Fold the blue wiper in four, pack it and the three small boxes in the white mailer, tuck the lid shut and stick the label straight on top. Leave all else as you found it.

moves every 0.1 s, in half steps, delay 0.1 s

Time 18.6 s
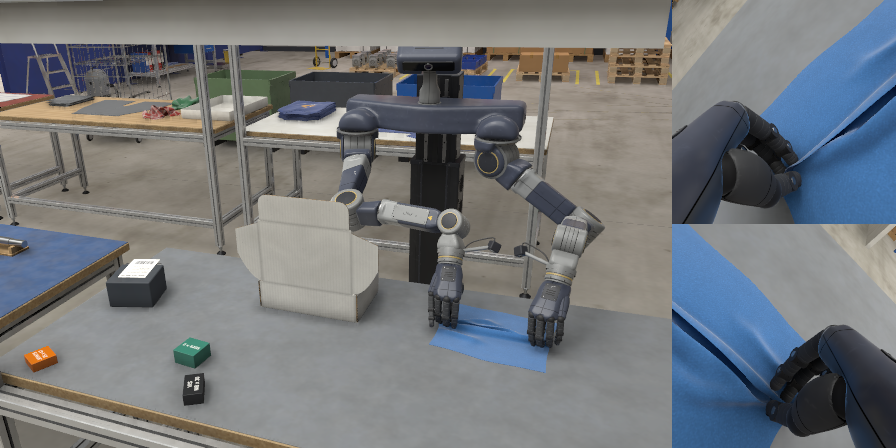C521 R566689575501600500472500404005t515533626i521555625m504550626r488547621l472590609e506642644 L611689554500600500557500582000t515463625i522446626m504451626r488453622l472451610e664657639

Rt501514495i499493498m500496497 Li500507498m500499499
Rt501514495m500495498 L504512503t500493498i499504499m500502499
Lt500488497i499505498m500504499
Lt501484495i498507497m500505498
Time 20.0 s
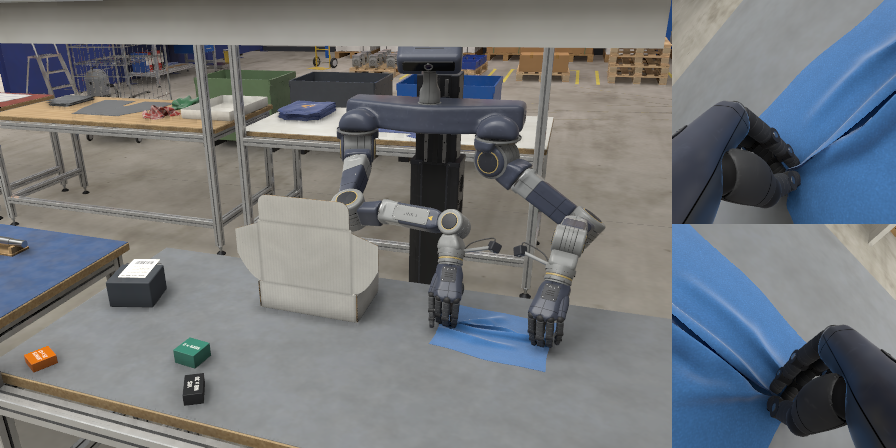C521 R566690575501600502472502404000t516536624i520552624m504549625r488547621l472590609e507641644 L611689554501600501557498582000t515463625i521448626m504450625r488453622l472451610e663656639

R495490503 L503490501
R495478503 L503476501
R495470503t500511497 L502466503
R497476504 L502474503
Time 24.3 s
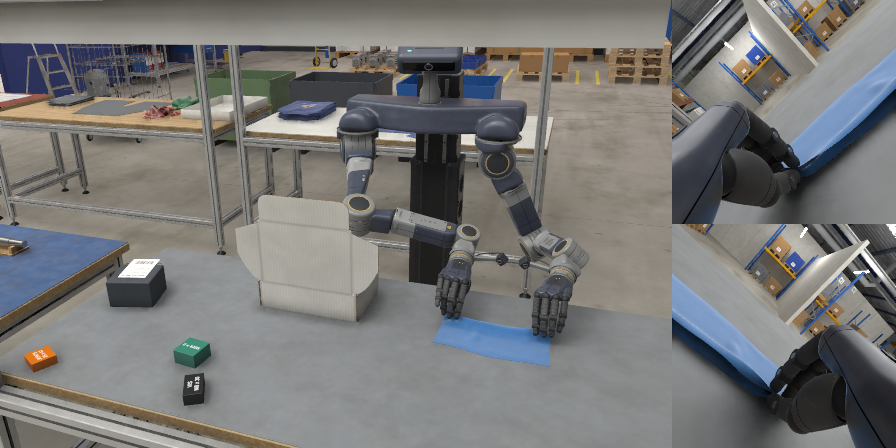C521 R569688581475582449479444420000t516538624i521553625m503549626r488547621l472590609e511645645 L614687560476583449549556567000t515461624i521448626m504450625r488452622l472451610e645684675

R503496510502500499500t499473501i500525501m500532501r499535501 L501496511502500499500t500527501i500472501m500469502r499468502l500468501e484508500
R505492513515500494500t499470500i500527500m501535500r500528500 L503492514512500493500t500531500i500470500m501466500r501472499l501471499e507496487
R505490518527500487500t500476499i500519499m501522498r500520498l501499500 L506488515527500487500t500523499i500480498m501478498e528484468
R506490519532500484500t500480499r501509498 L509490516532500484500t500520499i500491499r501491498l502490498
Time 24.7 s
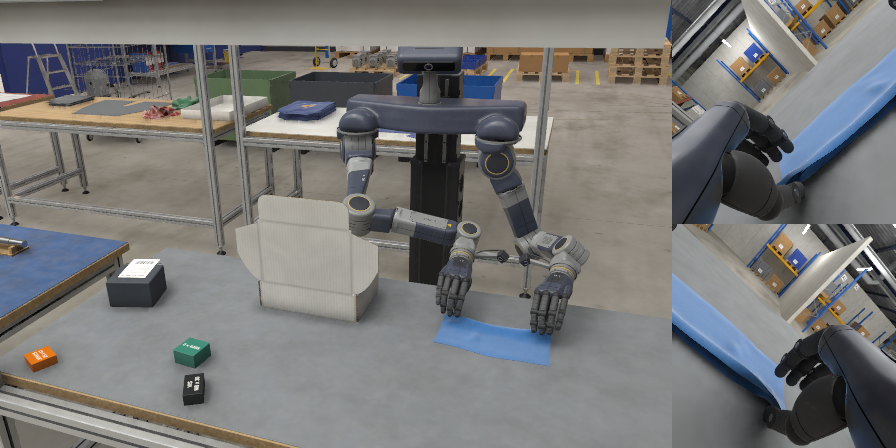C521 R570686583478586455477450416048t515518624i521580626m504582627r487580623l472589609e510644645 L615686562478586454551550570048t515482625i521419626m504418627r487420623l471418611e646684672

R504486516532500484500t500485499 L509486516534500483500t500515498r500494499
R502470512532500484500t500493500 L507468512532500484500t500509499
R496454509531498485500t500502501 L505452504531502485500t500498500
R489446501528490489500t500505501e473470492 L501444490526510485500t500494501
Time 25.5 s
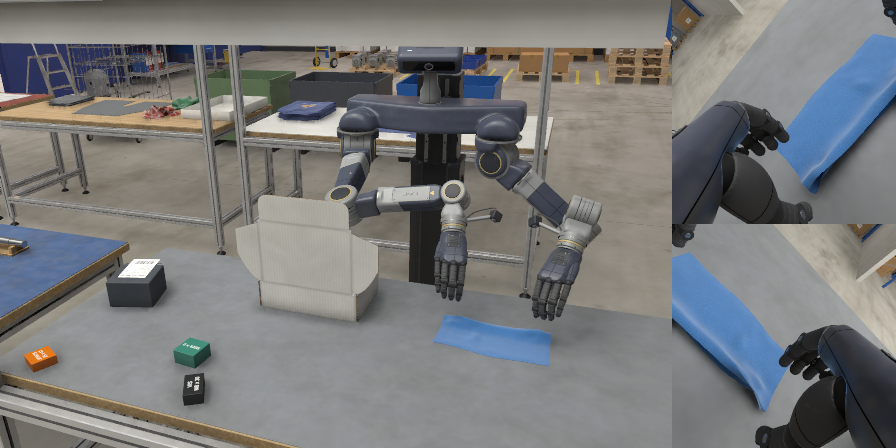C521 R569672586497600492489492401064t515507624i521586625m504586625r487587622l473589609e499637643 L617672560496600493570507571065t515493624i521413626m504414625r487413622l472411609e665657641

R487476489506464499500e468488504 L487476464504536495500
R486478487506464499500 L487476464504534495500
R486478487506466499500 L485478465504534495500
R488480491506472499500 L487482473503528498500
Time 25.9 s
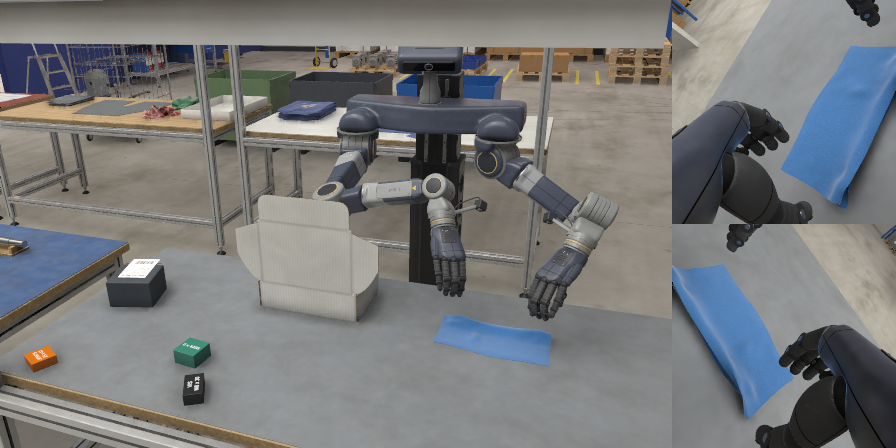C521 R566667583499600497515498401064t515507624i521586625m504586625r487587622l473589609e493635645 L614667551499600498587502550065t515493624i521413626m504414625r487413622l472411609e661646627

R492486493503480498500 L489484481502520499500
R496492497502488499500 L495490491501512497500
hold
hold
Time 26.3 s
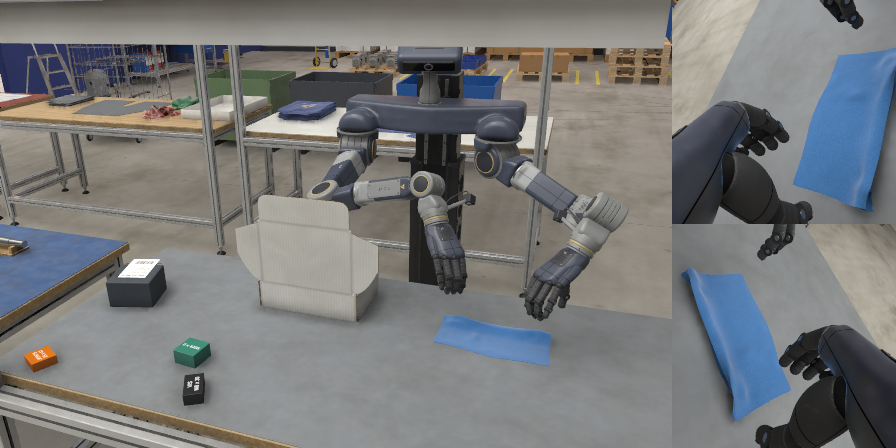C521 R565665581500600500529500404064t515507624i521586625m504586625r487587622l473589609e491634645 L612665548500600500593500537065t515493624i521413626m504414625r487413622l472411609e658641623

hold
R504502500499494498500 L491502500500506500500
R511506496499484498500 L482506501500514500500
R520510491500476500500 L473510501500522500500
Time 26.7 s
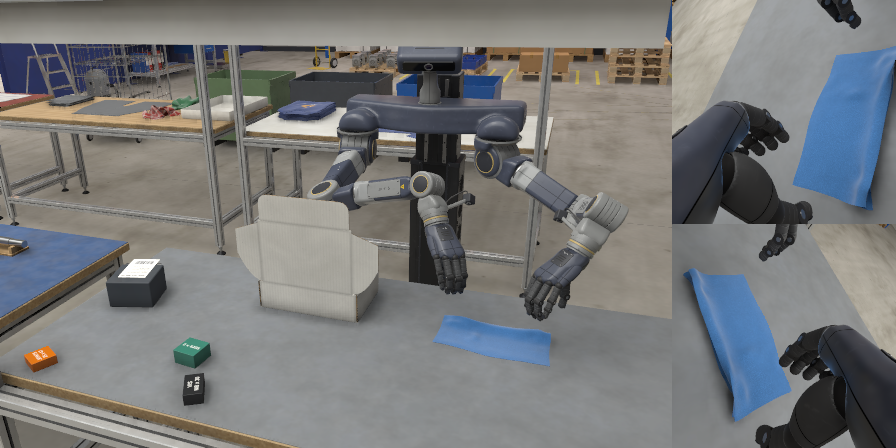C521 R566665581500600500532500405064t515507624i521586625m504586625r487587622l473589609e492635645 L611665547500600500594500534065t515493624i521413626m504414625r487413622l472411609e656641621

R526514490500470500500 L467514502500528500500
R528514489500466500500 L464514502498530501500
R526514490500466500500 L464514502498532501500
R526512490497468499500e519498494 L464514502500532500500
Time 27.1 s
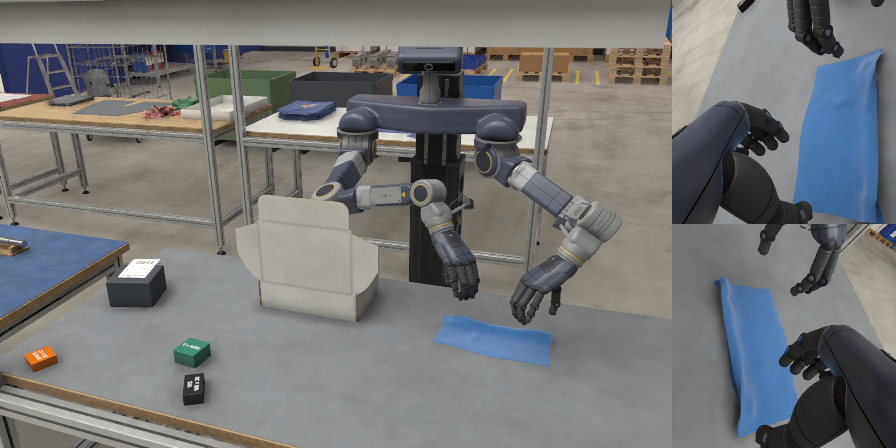C521 R572668578500600501553501415064t515507624i521586625m504586625r487587622l473589609e496636644 L604668547500600500599500514065t515493624i521413626m504414625r487413622l472411609e650640617

R525512488497468499500 L463514500500530500500e465482474
R527514487499466498500 L464514502500530500500
R528516489500466500500 L465514503500530500500
R531520490500468500500 L462520505499530498500
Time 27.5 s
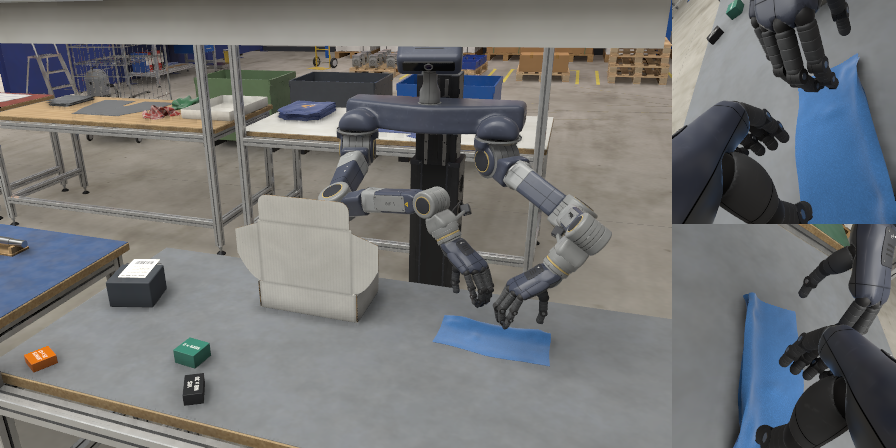C521 R578672575500600500573500431064t515507624i521586625m504586625r487587622l473589609e502636643 L597672547500600500600500490065t515493624i521413626m504414625r487413622l472411609e642637611

R534522488500468500500 L458526507499530498500
R540534482500466500500 L453536515499530498500
R547544481498468501500 L452546520500528500500
R539552487498476501500 L465550520500520500500
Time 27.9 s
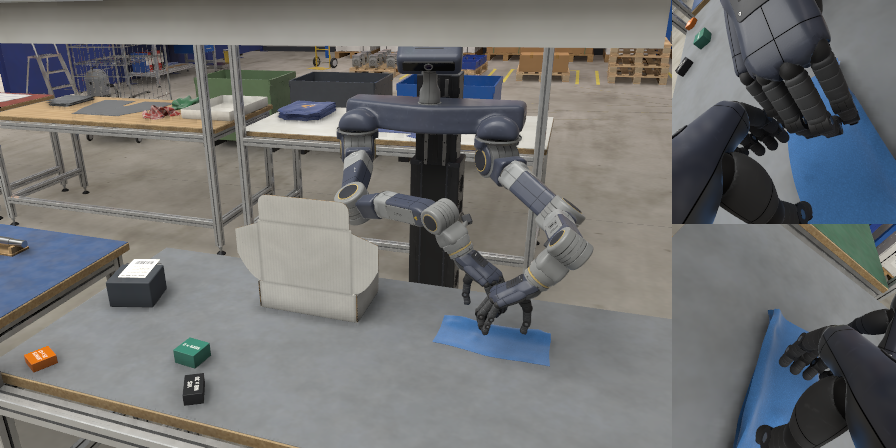C521 R586679571500600501587501452064t515507624i521586625m504586625r487587622l473589609e518635641 L587679549500600500595500468065t515493624i521413626m504414625r487413622l472411609e633638608

R526550493498486501500 L478546514499512498500
R510540497497494499500 L489534509
R501526502499498498500 L494522506500502500500
R495512503 L499510503
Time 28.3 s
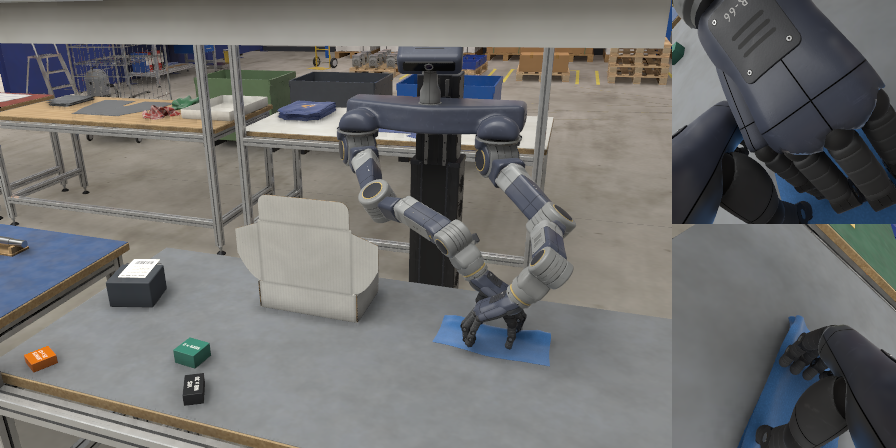C521 R591689569499600500592501460064t515507624i521586625m504586625r487587622l473589609e527635643 L583689551501600500592499460065t515493624i521413626m504414625r487413622l472411609e630641608

R497502504
hold
L499500503
Rm500501501 Li500501499
R497504504 L499502503m499500501
R497506504 L499506503
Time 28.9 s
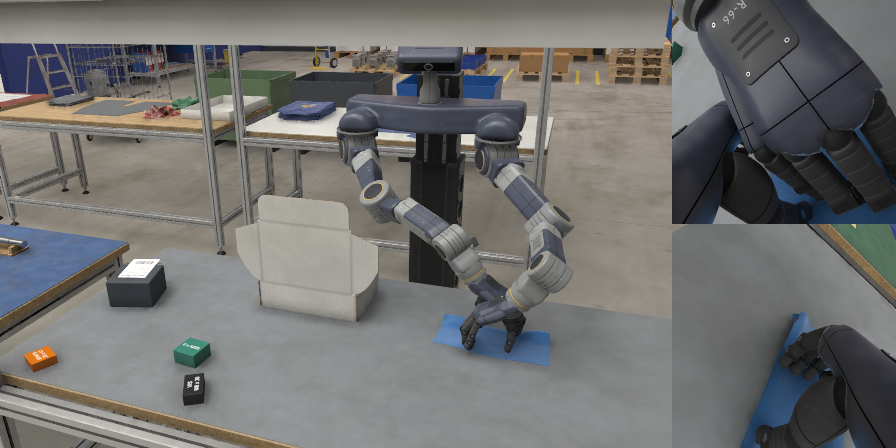C521 R591689569500600500592500460064t515507624i521586625m504586625r487587622l473589609e527635643 L583689551501600500592499460064t515493624i521414625m504414625r487413622l472411609e630641608

R496508505
R496510505 L501508502m500499501
hold
Rt500501500 Lm500498501
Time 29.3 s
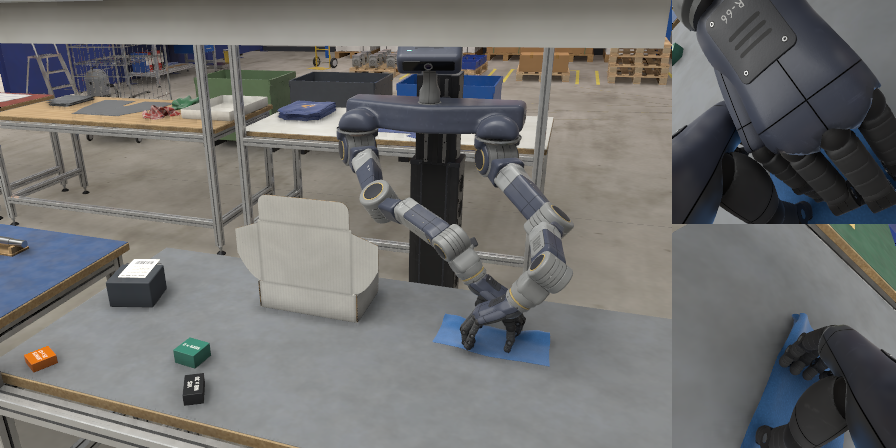C521 R592689569500600500592500460064t515507624i521586625m504586625r487587622l473589609e527635643 L583690551500600500592500460064t515493624i521414625m504414625r487413622l472411609e630642608

Rm499502500
Ri501500500
Rt500505500i500496500m500496500r500496500l500495500 Lt500495501i500506501m500503501r500504500l500502500
Rt500506500i500495500r500495500l500494500 Lt500494500m500505500r500505500l500503500
Ri500495500m500495500r500495500l500494500 Lr500505500l500503500
Rt500506500i500495500m500495500r500495500l500494500 L501510502i500505500m500505500r500505500l500504500
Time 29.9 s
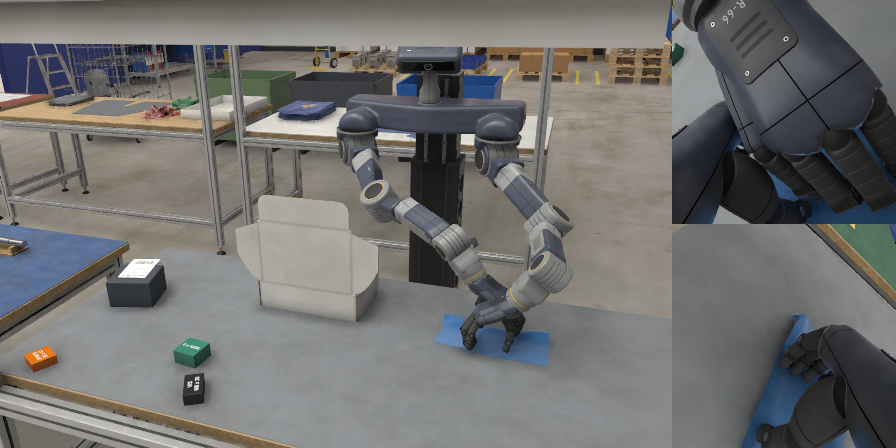C521 R592689569500600500592500460058t515510624i521583625m504582625r487582622l473582609e528635643 L583689551500600500592500460056t515489624i521418626m504418625r487417622l473415610e630642608

R496512505i500495500m500495500r500495500l500494500 Lt500496500m500505500r500505500l500504500
Rt500505500i500495500m500495500r500495500l500494500 Lt500496500i500505500r500505500l500503500
Rt501505500i500495500m500495500r500495500l500494500 Lt500496500i500505500m500504500r500505500l500503500
R495512503t501505500i500495500m500495500r500495500l500495500 Lt500496500i500505500m500504500r500505500l500503500
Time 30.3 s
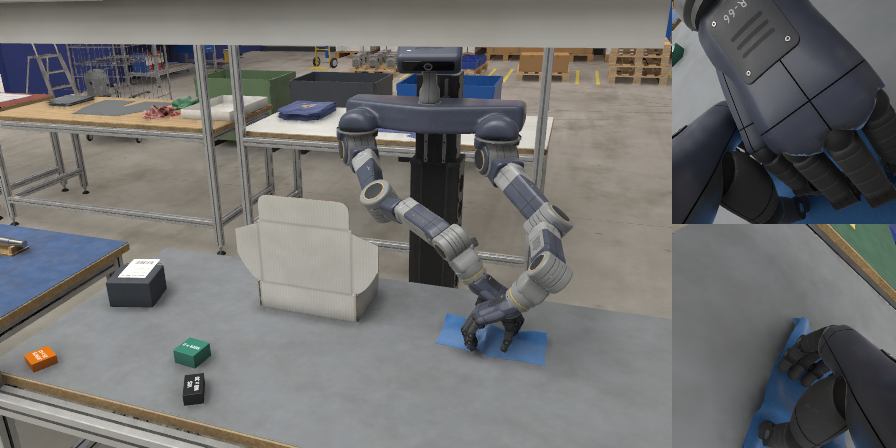C521 R592689569500600500592500460050t514512624i521578625m504577625r487576622l473574609e528635643 L583689551500600500592500460049t515485624i521421626m504423625r487424622l473419610e629642608

Rt501505500i500495500m500495500r500495500l500495500 Lt500496500i500505500m500504500r500505500l500503500
Rt500505500i500495500m500495500r500495500l500495500 Lt500496500i500505500m500504500r500505500l500503500
Rt500505500i500495500m500495500r500495500l500495500 Lt500496500i500505500m500504500r500505500l500503500
Rt500506500i501496500m500495500r500495500l500495500 Lt500496500i500505500m500504500r500505500l500503500
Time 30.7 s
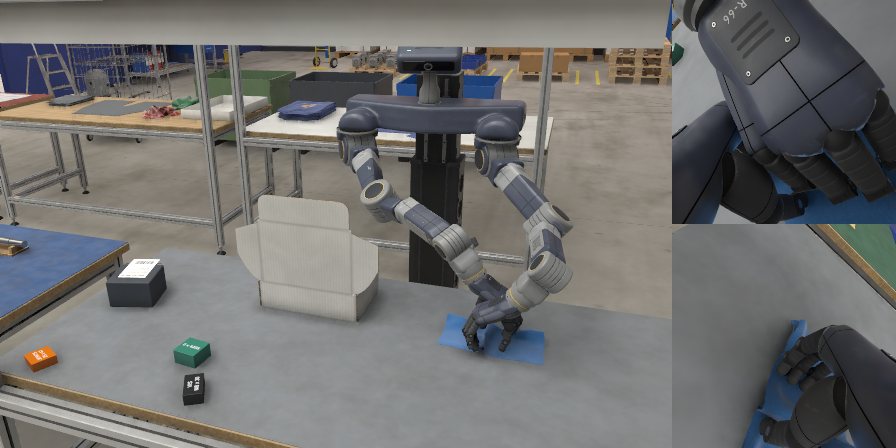C521 R592689569500600500592500460041t514516624i520573625m504571625r488569622l473568609e528635643 L583689551500600500592500460041t515482624i521424625m504428625r487430622l473423610e629642608

Ri501496500m500495500r500495500l500495500 Lt500496500i500505500m500504500r500505500l500503500
Rt501506500i500496500m500495500r500495500l500495500 L503508501t500496500i500505500m500504500r500505500l500503500
Rt501506500i500496500m500495500r500495500l500495500 Lt500496500i500505500m500504500r500505500l500504500
Ri500496500m500495500r500495500l500496500 L503510501t500496500i500505500m500504500r500505500l500504500
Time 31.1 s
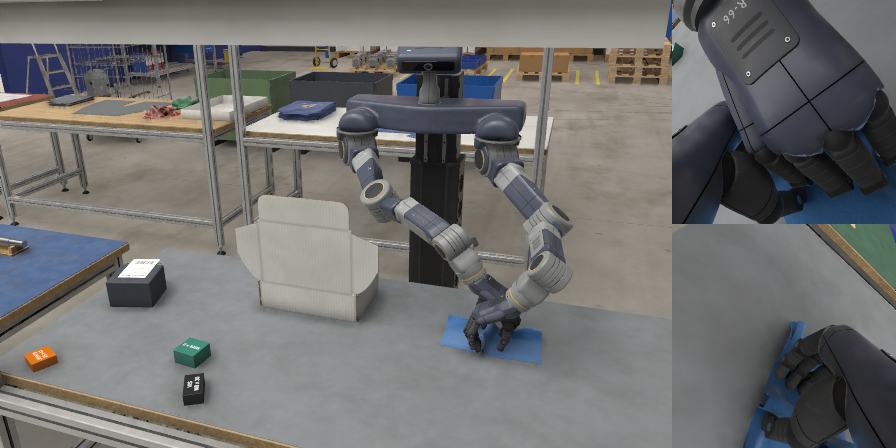C521 R592689569500600500592500460032t515520624i521569625m504565625r488563622l472562609e528635643 L583689551500600500592500460032t515478624i521429625m504432625r487436622l472427610e629641608

Rt500506500i500496500m500495500r500495500l500495500 Lt500496500i500505500m500504500r500505500l500504500
Rt500506500i500496500m500495500r500495500l500495500 Lt500495500i500505500m500504500r500505500l500505500
Rt500506500i500496500m500495500r500495500l500495500 Lt500495500i500505500m500504500r500506500l500505500
Rt501507500i500496500m500495500r500495500l500495500 Lt500495500i500505500m500504500r500506500l500506500
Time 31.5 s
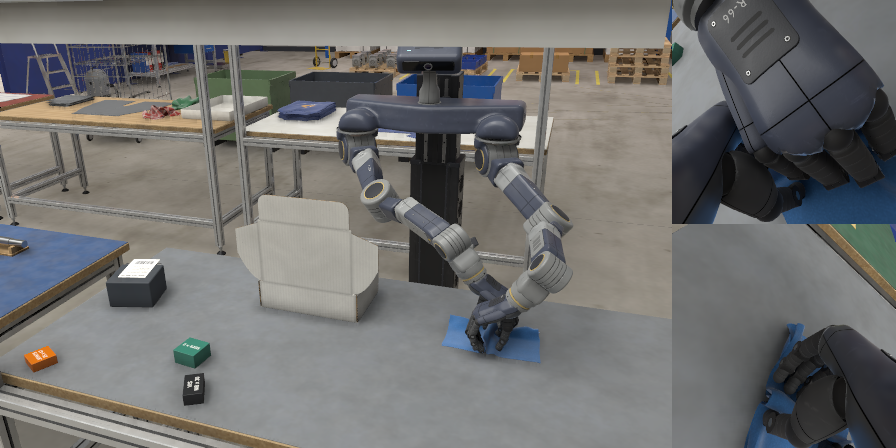C521 R592689569500600500592500460023t514524624i521564625m504559625r487557622l472555609e528635643 L583689551500600500592500460023t516474625i521434625m504437625r487443622l472433610e629641608

Rt501507500i500496500m500495500r500495500l500495500 Lt499495500i500505500m500504500r500506500l500506500
Rt501507500i500496501m500495500r500495500l500495500 Lt499495500i500505500m500504500r500506500l500506500
Rt501507500i500496501m500494500r500495500 Lt500494500i500505500m500504500r500506500l500506500
Rt501508500i500495500m500494500r500495500 Lt500494500i500505500m500504500l500506500
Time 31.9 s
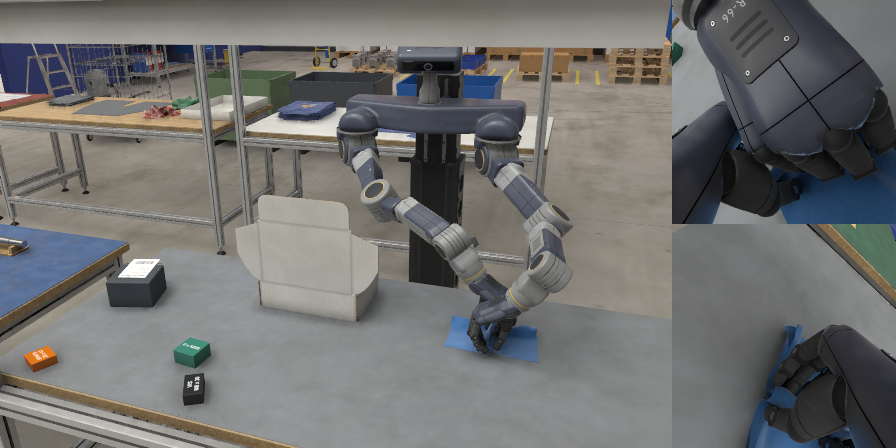C521 R592689569500600500592500460013t514529625i521560626m504554626r487550622l472549609e528635643 L583689551500600500592500460013t515469625i521440626m504442625r487451622l472441610e629641608

Rt501508499i500493499m500494499 Lt500493500i500505500m500505500l500506500
Rt501504499i500492499m500494499 Lt500497499i500506500m500505500l501506499
Li500506500m500505500l501506499
R496512505i500493499m501497499 L501510502i500505499m500505500
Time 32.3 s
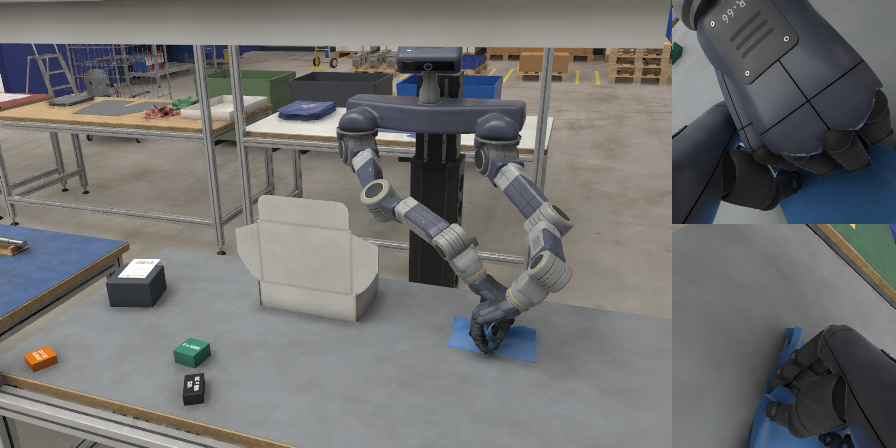C521 R592689569500600500592500460006t515530625i521553626m503549626r487547622l472549609e528635643 L583689551500600500592500460004t515466624i521446626m504448625r487453622l473450609e629641608

Ri500493498 Li500501499m500505500
Rt501506499i500497499m501497499 Lt500497499i500503499m500500499
R496514505t501511498i499496498m500496498 Lt500492498i499505499m500500499
Rt501515496i499495497m500494497 Lt500488497i499507498m500501499
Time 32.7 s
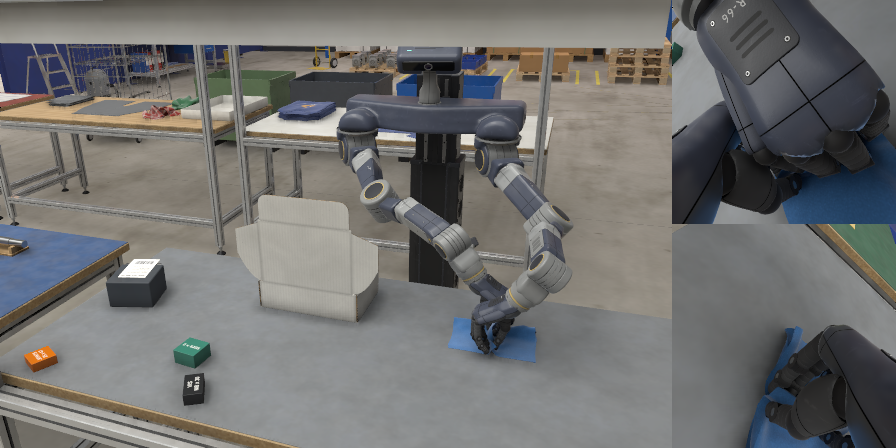C521 R592689569500600500592500460004t515531625i521551626m504549626r487547622l472549609e528635643 L583689551500600500592500460002t516465624i521448626m504450625r487453622l473451609e630641608

Rt501516496i499494498 Lt501488497i499507498
Ri500494498 Lt501488497
R496512505 Lm500503499
R496512505501500502500 L500510500499500498500t501487496i500507497
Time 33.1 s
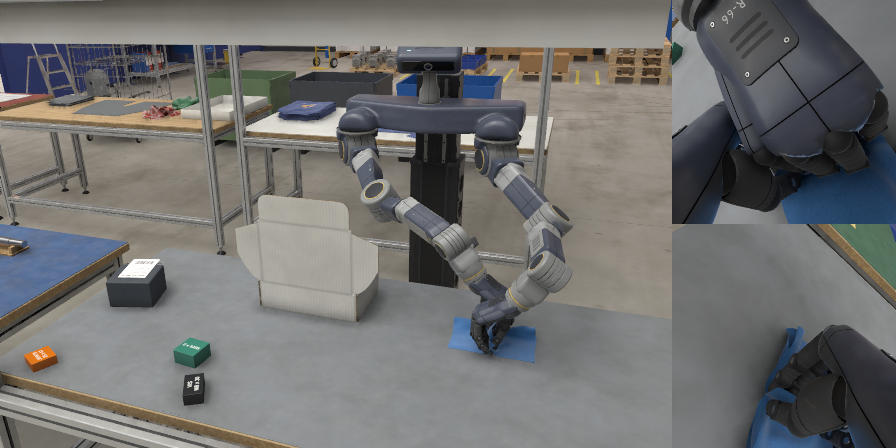C521 R591689569500600500592500460002t515533625i521550625m503549626r487547622l472549609e528635643 L583689551500600500592500460000t515464624i521449626m504450625r487453622l473451609e629641608

R497512504 Lm500504498
R497512504502500503500 Li499508497
Ri499494498 L501510502498500497500
hold
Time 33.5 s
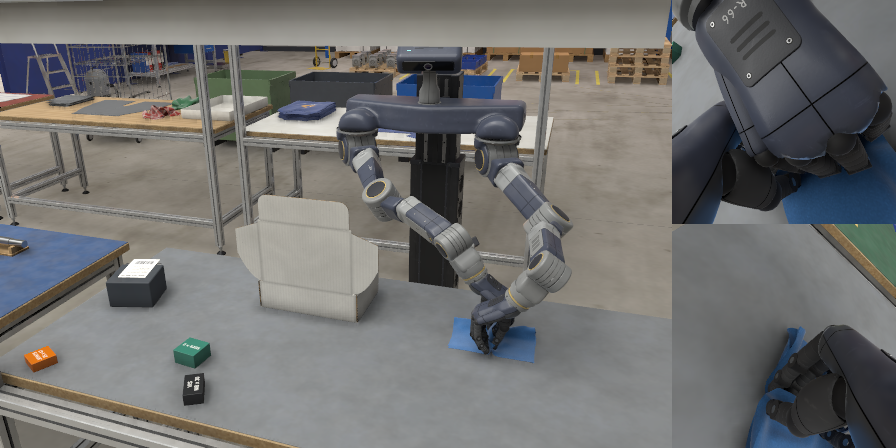C521 R592689569498600500592502460002t515533625i521550625m503549626r487547622l472549609e529634643 L583689551502600499592498460000t515464624i521449626m504450625r487453622l473451609e630642608

Rt501515496
hold
hold
R496502505 L503500501
R496492505 L503488501
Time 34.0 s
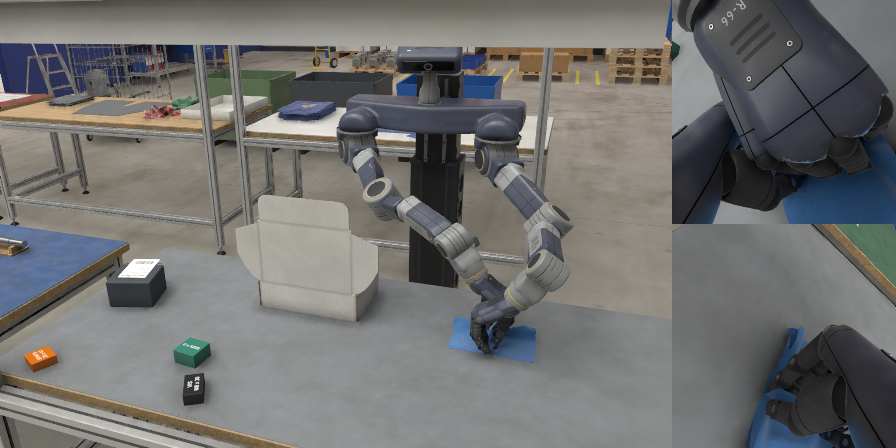C521 R591689569498600500592502461001t515533625i521550625m503549626r487547622l472549609e529634643 L583689551502600499591498460000t515464624i521449626m504450625r487453622l473451609e630642608

R497478504i499493497 L500474500m501503499
R498468505 L497466504t501489497i500507498
R497476506 L498476505t500491497i500506498
hold
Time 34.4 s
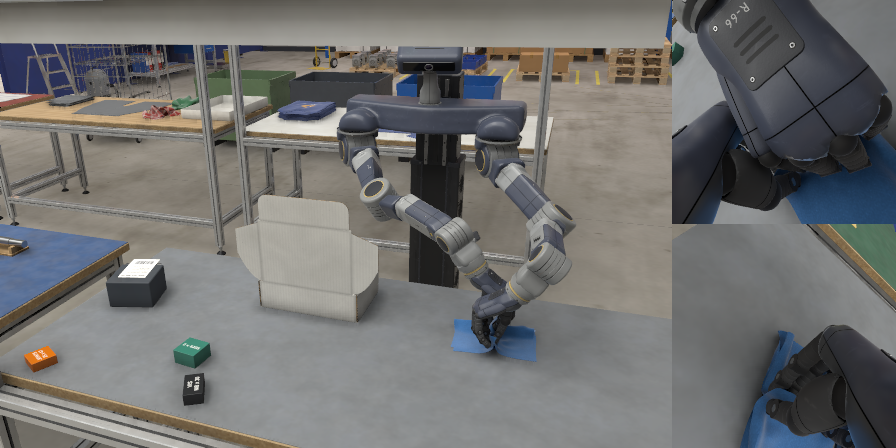C521 R591685569498600501592502460001t515533625i521550625m503549626r487547622l472549609e527633642 L583684550502600499592497460000t516464625i522449626m504450625r487453622l473451609e631640608

R497498504 Lt500489497i499506498
hold
Lt500492498i499504499
Lm500502499
R498498505 L498498505
R499498507
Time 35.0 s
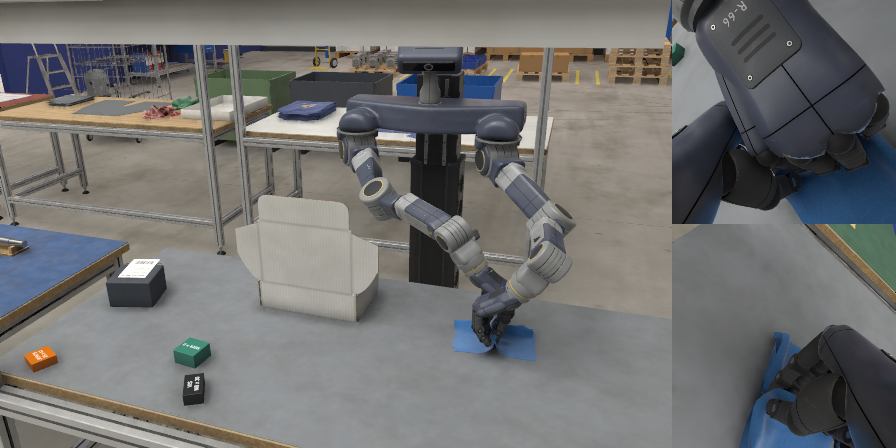C521 R591685569498600501592502460001t515533625i520550625m503549626r487547622l472549609e527633642 L583684550502600499592497460000t515465625i521450626m504451625r487453622l473451609e631640608

L497500504
hold
Lt500492498
hold
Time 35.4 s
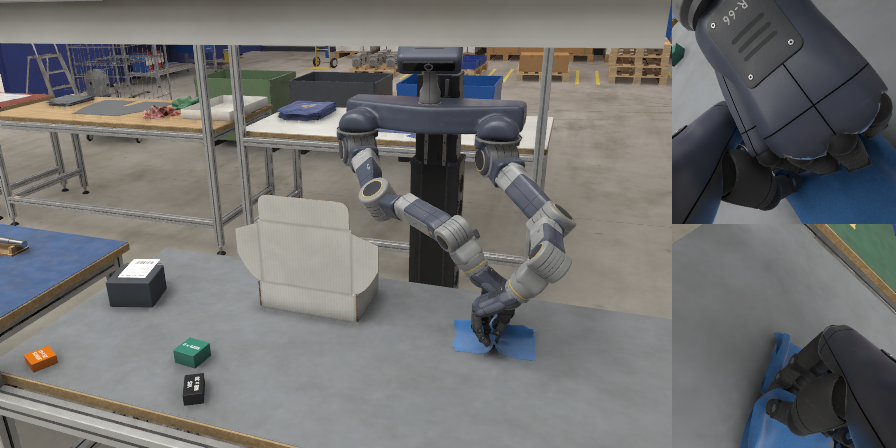C521 R591685569498600501592502460001t515533625i520550625m503549626r487547622l472549609e527633642 L583685551502600499592497460000t515465625i521450626m504451625r487453622l473451609e631640608

R497488504 L500486504
R497468504 L500466504t500491497
R498442505 L500444504501500502500i500505498
R498422505499500498500 L500424504t500492498
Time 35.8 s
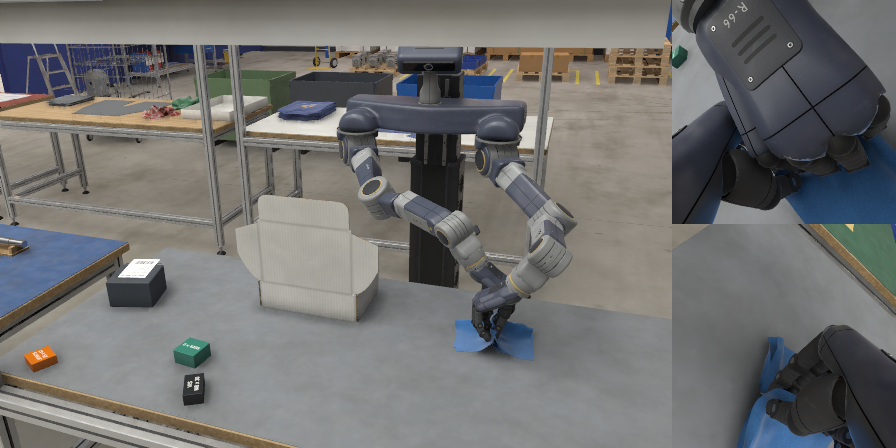C521 R591678569498600501592502460001t515533625i520550625m503549626r487547622l472549609e526631641 L583678551502600499592498460000t515465625i521450625m504451625r487453622l473451609e631638607

R493412508 L495412507i500504499
R487410514499500498500 L490410515498500501500e505462493
R474418528496500500500e448480493 L477418529497498504500t500490497i499504498m500503499e512476498
R455430546492498502500 L459430546495498503500t500490497e514496504
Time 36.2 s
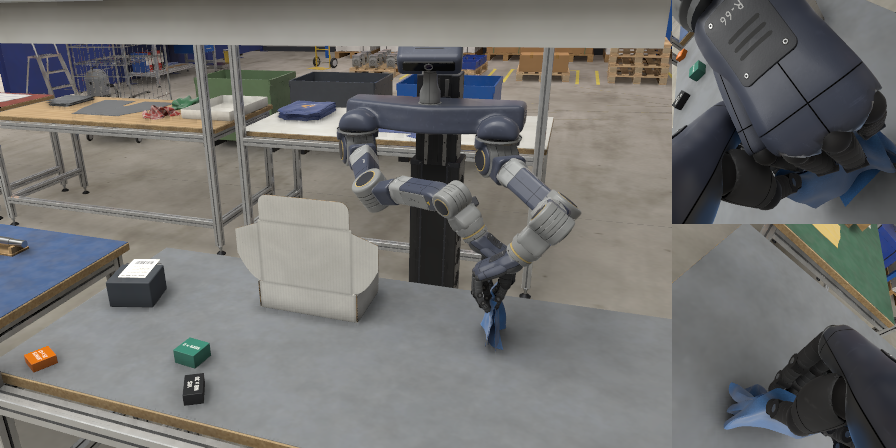C521 R589659572499600499592501461001t515533625i520550625m503549626r487547622l472549609e518625640 L581659554500600498592499460000t515465625i521450625m504451625r487453622l473451609e633631606

R440444561492498502500 L442442560493498504500t500491497e513510507
R432456570492498502500 L435454568491496505500t501491498i500504499m500502499
R431462573491496505500 L433460572490496506500t501490497
R431462573491496505500 L433462572489498504500t501488497i500505498
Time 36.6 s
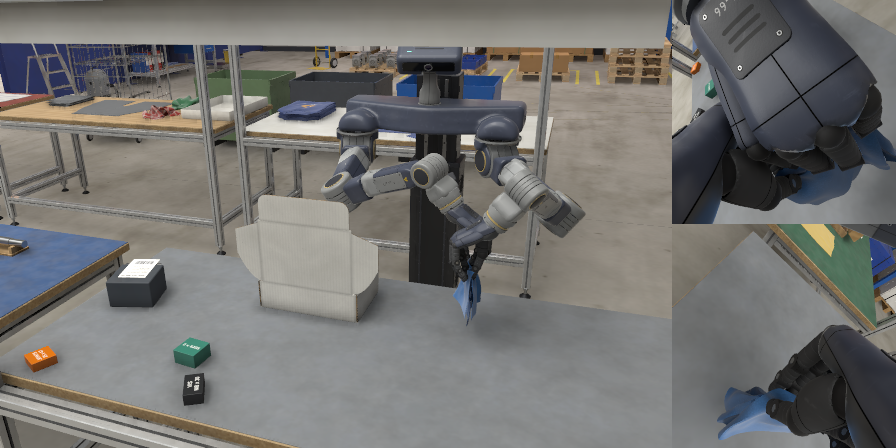C521 R575649585496600491593500462001t515533625i520550625m503549626r487547622l472549609e497629642 L567648567497600491593499463000t515465625i521450625m504451625r487453622l473451609e636634608

R429464570493496504500e421504526 L430464571491498505500t501488497m500503499
R424466565495498503500e424498529 L425466567493498504500
R419470559495498503500 L421472560495498503500t501487496i499506498m501504499
R416474554497498502500 L417476553495498503500t501485495i499507497m501504498e460484486
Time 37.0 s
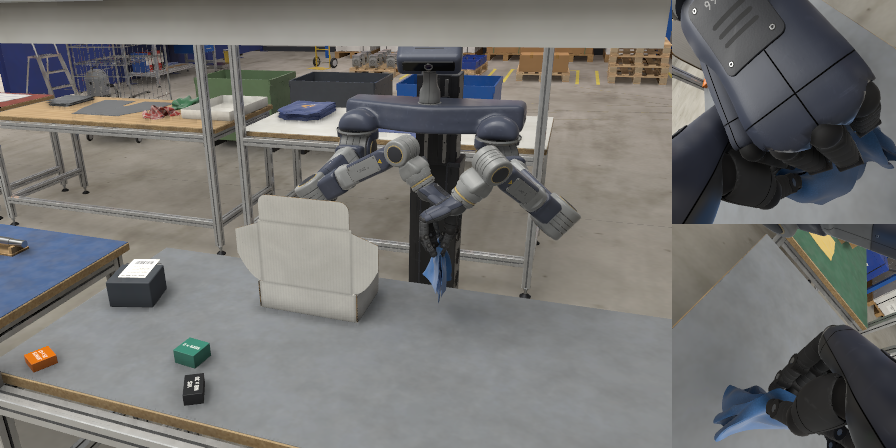C521 R558642599494599485593500464001t515533625i520550625m503549626r487547622l472549609e480630648 L551641581495599485593499464000t515465625i521451625m504452626r487453622l473451609e630634606

R413478546 L414480548t501484495i499508497e453480485
R411482541 L412484543t501484495e442480487
R410486536 L411486538498500501500m500505498e434482489
R410488536 L412490535e436482492
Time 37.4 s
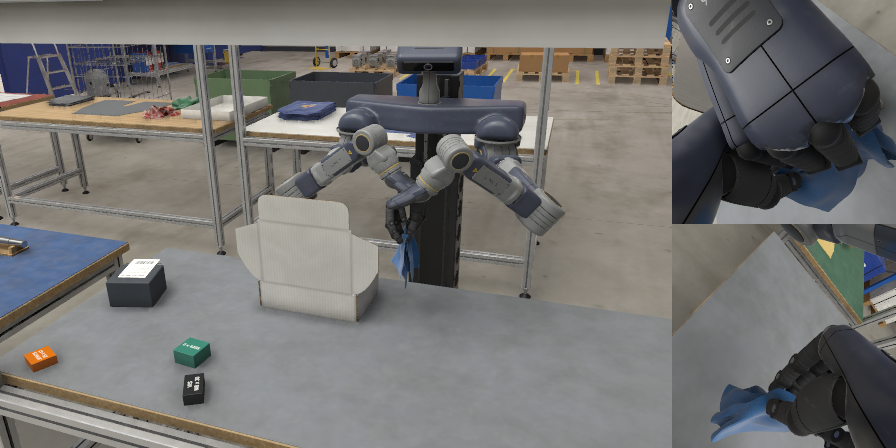C521 R539638608494598484593500464001t515533625i520550625m503549626r487547622l473549609e467632658 L532637590495599484594499465000t516464625i522449626m504451626r487453622l473451609e618629603

R414494534501500502500 L417498535e438484496
R423504530 L424506531e443492500
R431518527 L433518528e451498502
R438526523 L440528524
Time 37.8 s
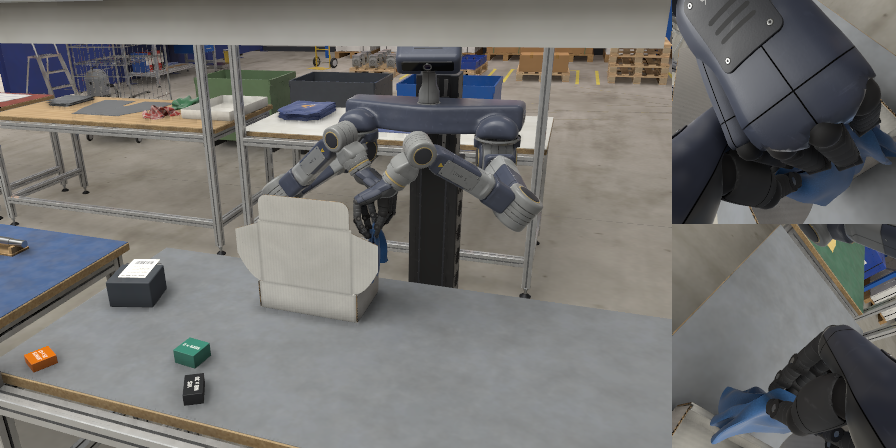C521 R522639615493598484593501464001t515533625i520550625m503549626r487547622l473549609e457637669 L515639597495599484594499465000t516464625i522449626m503452626r487453622l473451609e606626603

R449538519 L450540521
R460550515 L461552517
R472560511 L475562512
R483566507 L486568508
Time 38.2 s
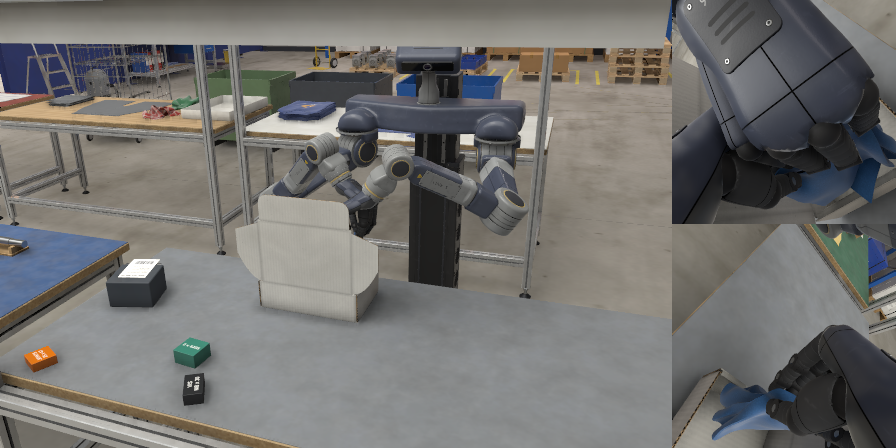C521 R512650618493598484593501464001t515533625i520550625m503549626r487547622l473549609e455647679 L505649600495599484594499465000t516464625i522449626m503452626r487453622l473451609e600632604

R485566506e504544539 L486568508
R480564509500500500500e504542544 L480566509
R468558513e504540548 L471560514
R460552518 L461554517
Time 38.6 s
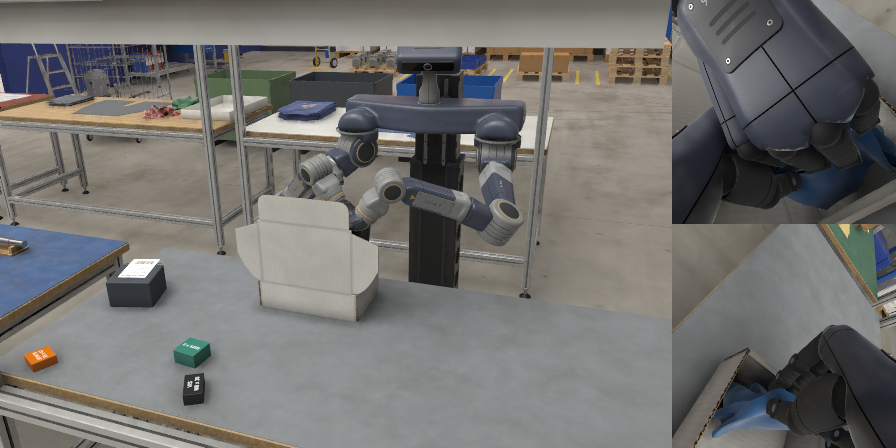C521 R507664620493598484594500465001t515533625i520550625m503549626r487547622l473549609e456657689 L500664602495599484594499465000t516464625i522449626m503452626r487453622l473451609e598639607

R453546519 L453548519
R452544520 L452546520e464510513
R452544520 L453546519e464508513
R452544520 L453546519e461510517
